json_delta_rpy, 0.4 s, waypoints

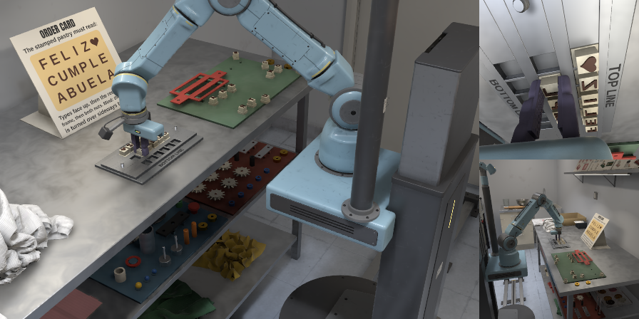R 519 296 882, 0 0 -100, 100 0 0, 17. Base. Camera -457 1304 1739, 46 -70 -55, -84 -54 -1

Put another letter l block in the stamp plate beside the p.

{"arm": {"position": {"x": 0.1, "y": 0.0, "z": 0.2}, "rotation": {"roll": 0.0, "pitch": 0.0, "yaw": -0.5}, "grip": 0.44}}
